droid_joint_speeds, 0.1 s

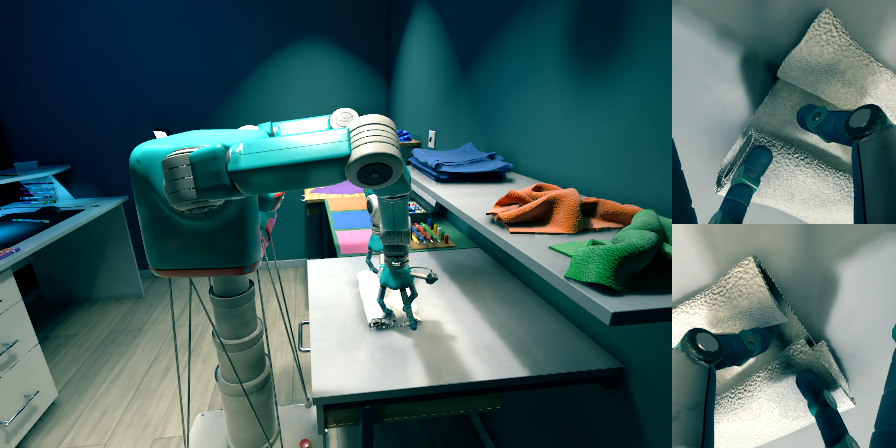R joints 99 32 -123 95 98 -42 -115, 448 -138 793, 4 0 -100, -98 -18 -4, 28, tips 0 -21 123, 94 0 111, 0 21 123, -96 0 109. L joints 103 22 -124 88 -74 41 65, 451 81 793, 4 1 -100, 98 -19 4, 27, tips 0 20 123, 95 0 109, 0 -20 123, -96 0 108. Torso joints 435. Base. Camera 267 -899 1298, 4 94 -33, 100 -5 -3

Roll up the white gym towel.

[0.14, 0.10, -0.01, 0.71, -1.32, -0.08, 1.40, 0.78, 0.000, 0.000, 0.000, 0.000, 0.000, 0.000, 0.000, 0.000, 0.000, 0.000, 0.000, 0.000, 0.32, 0.00, -0.14, 0.73, -1.19, -0.20, 1.45, 0.79, 0.000, 0.000, 0.000, 0.000, 0.000, 0.000, 0.000, 0.000, 0.000, 0.000, 0.000, 0.000, 0.004, 0.000, 0.000, 0.00]
